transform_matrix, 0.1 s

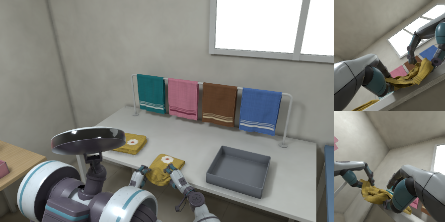R 639 -54 830, 49 74 -46, 25 39 89, 40, tips 21 28 154, 30 88 155, 6 88 154. L 631 77 824, 98 -1 -21, -21 1 -98, 0, tips 22 -44 153, 28 -67 155, 6 -63 154. Base. Camera -375 -598 1816, 79 42 -44, 45 -89 -4
right matrix: -0.832 0.251 0.494 0.639 0.554 0.386 0.737 -0.054 -0.006 0.888 -0.460 0.830; gripper: 0.040; thumb: 0.021 0.028 0.154; index: 0.030 0.088 0.155; middle: 0.006 0.088 0.154
left matrix: -0.011 -0.208 0.978 0.631 -1.000 0.008 -0.009 0.077 -0.006 -0.978 -0.208 0.824; gripper: 0.000; thumb: 0.022 -0.044 0.153; index: 0.028 -0.067 0.155; middle: 0.006 -0.063 0.154
base: 0.000 0.000 0.000

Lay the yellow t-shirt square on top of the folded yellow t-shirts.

right matrix: -0.838 0.294 0.460 0.640 0.546 0.461 0.700 -0.052 -0.006 0.837 -0.547 0.833; thumb: 0.022 0.029 0.154; middle: 0.006 0.088 0.155
left matrix: -0.012 -0.209 0.978 0.631 -1.000 0.008 -0.011 0.077 -0.005 -0.978 -0.209 0.824; thumb: 0.024 -0.071 0.143; index: 0.029 -0.048 0.147; middle: 0.007 -0.056 0.150
